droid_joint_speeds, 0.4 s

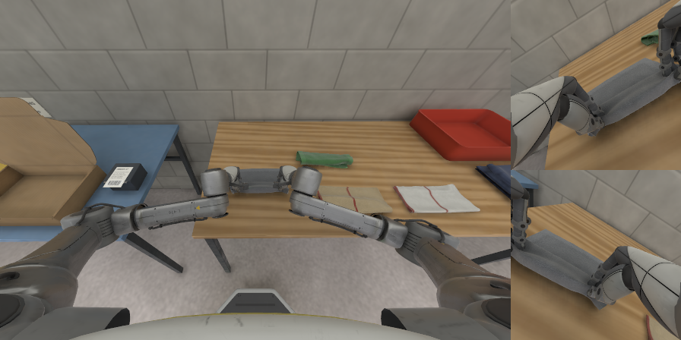R joints 30 39 -58 121 9 -78 76, 568 -108 45, 6 14 -99, 100 2 7, 2, tips 17 39 135, 24 56 136, 6 58 135, -11 52 130. L joints 37 39 -67 120 9 -78 84, 564 73 44, 6 -14 -99, -100 3 -7, 3, tips 16 -37 135, 25 -54 136, 6 -58 136, -12 -48 130. Torso joints 748. Base. Head 0 49. Camera 134 0 643, 66 0 -75, 0 -100 0

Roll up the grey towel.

[0.25, 0.00, 0.15, -0.09, 0.82, -0.23, -0.17, 1.00, 0.000, 0.000, 0.000, 0.000, 0.000, 0.000, 0.000, 0.000, 0.000, 0.000, 0.000, 0.000, 0.24, 0.01, 0.17, -0.09, 0.86, -0.13, -0.22, 1.00, 0.000, 0.000, 0.000, 0.000, 0.000, 0.000, 0.000, 0.000, 0.000, 0.000, 0.000, 0.000, 0.000, 0.000, 0.000, 0.000, 0.00, 0.00]
